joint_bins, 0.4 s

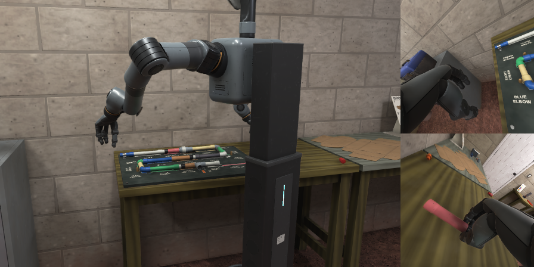R joints 68 77 -114 107 -103 77 2, 296 -373 77, 0 -1 -100, -67 -74 0, 17, tips 16 29 123, 25 62 125, 6 63 124, -13 42 57. L joints -60 82 18 128 30 -31 57, 385 456 184, 0 1 -100, -99 -14 0, 56, tips 16 -11 123, 27 -83 124, 6 -83 124, -13 -40 67. Torso joints 781. Base. Camera -918 1021 543, 76 -61 -23, -63 -78 0

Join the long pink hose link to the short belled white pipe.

125 132 129 134 158 123 167 6 128 128 128 128 128 128 128 128 128 128 128 128 128 128 128 128 128 128 128 150 128 128 128 128 128 128 128 128 128 128 128 128 128 128 128 128
